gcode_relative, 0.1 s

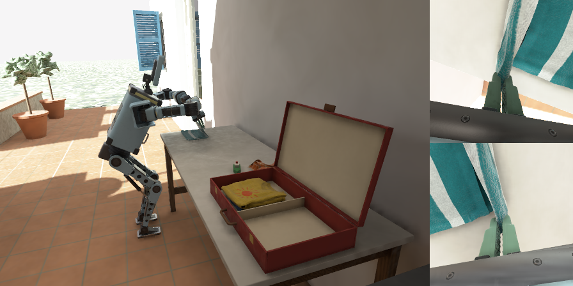R 534 -97 905, 34 -2 -94, 94 -3 34, 6. L 541 148 901, 34 -2 -94, -94 3 -34, 4. Base. Camera -73 -2227 1480, 30 90 -31, 94 -33 -3

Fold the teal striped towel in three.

T1 G91 G1 X-5.6 Y-0.2 Z-4.7 A-0.1 B-1.2 C0.5 S7.0
T2 G91 G1 X-6.2 Y-0.6 Z-4.7 A-0.1 B-1.1 C0.0 S0.0
